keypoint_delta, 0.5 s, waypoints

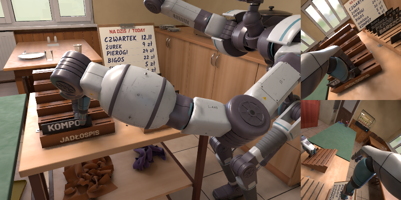R -156 -57 1051, 0 100 0, -95 0 -30, 119, tips 21 -14 152, 30 130 154, 6 130 155. L -230 373 657, -7 99 12, 41 14 -90, 3, tips 21 -46 153, 34 -70 155, 9 -70 154. Base. Camera 454, 0 42 91, 100 -1 0

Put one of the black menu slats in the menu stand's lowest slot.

R499501500t500500500 L500502499505501489495497512t500506500i500494500m500494500 B500500500
